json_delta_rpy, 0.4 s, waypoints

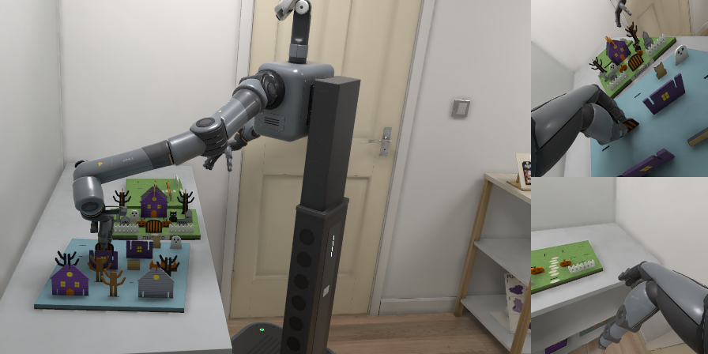R 431 -110 77, -10 52 -85, 99 2 -11, 96, tips 17 -13 122, 29 106 123, 6 107 125, -18 107 121. L 259 667 59, 2 -3 -100, -58 81 -4, 0, tips 16 -38 123, 24 -52 124, 6 -51 125, -13 -42 57. Base. Camera -811 1639 764, 47 -82 -32, -85 -52 9

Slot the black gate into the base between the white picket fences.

{"right": {"position": {"x": -1.0, "y": 0.1, "z": 0.1}, "rotation": {"roll": -0.6, "pitch": 0.0, "yaw": 0.3}, "thumb": {"thumb_x": 0.0, "thumb_y": 0.1, "thumb_z": 0.0}}, "left": {"position": {"x": 24.3, "y": -20.3, "z": 60.0}, "rotation": {"roll": 0.0, "pitch": -0.4, "yaw": 0.0}, "thumb": {"thumb_x": 4.2, "thumb_y": -27.2, "thumb_z": -12.7}, "index": {"index_x": -1.0, "index_y": 14.2, "index_z": -6.8}, "middle": {"middle_x": 0.0, "middle_y": 13.8, "middle_z": -7.9}, "ring": {"ring_x": 0.2, "ring_y": 0.4, "ring_z": 0.2}}, "base": {"forward": 0.2, "left": 0.0, "turn_left": 0.0}}
